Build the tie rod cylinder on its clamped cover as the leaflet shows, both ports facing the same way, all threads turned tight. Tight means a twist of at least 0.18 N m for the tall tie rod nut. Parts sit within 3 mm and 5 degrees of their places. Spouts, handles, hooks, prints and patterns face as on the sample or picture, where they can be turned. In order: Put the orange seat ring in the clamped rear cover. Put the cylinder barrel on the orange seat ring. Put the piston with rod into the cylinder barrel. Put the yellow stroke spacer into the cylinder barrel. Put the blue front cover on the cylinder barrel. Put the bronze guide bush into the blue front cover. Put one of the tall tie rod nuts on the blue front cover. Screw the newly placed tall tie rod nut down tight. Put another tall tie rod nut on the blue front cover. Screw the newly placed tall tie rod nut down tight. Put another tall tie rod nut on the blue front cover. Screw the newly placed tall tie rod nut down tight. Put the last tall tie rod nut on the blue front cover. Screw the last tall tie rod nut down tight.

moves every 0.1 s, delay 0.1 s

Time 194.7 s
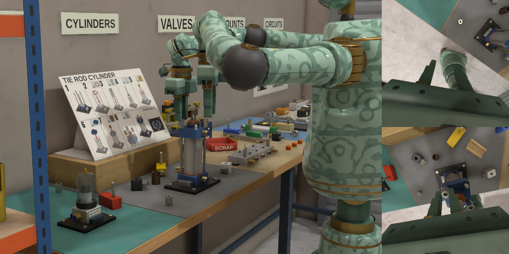C511 R489572648499600500562500579017e548511691 L509558585500600500522500598044e524520516

R503499500500512500500
hold
hold
R503499499500499499510
R503499499500499499508
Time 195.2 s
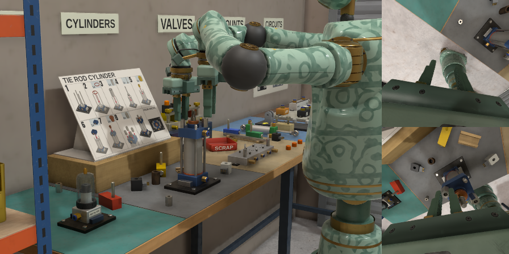C511 R489572648499600500576501565017e548509690 L509558585501600500522500598044e524520516

R502499500500499500500
hold
R500500500500496500500
R500499499500479500500
R501498499500460500500
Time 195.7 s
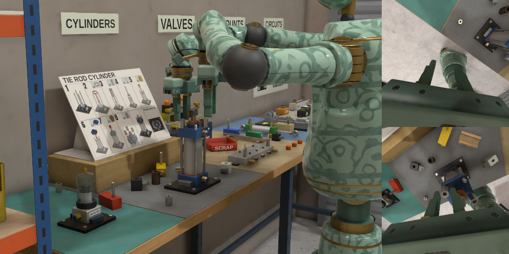C511 R489572648499600500572500570025e548509690 L509558585500600500522500598044e524520516

R501498500500450500500
R501499501500447500500
R500499501500447500500
R500499500500448500500
R501500500500448500500
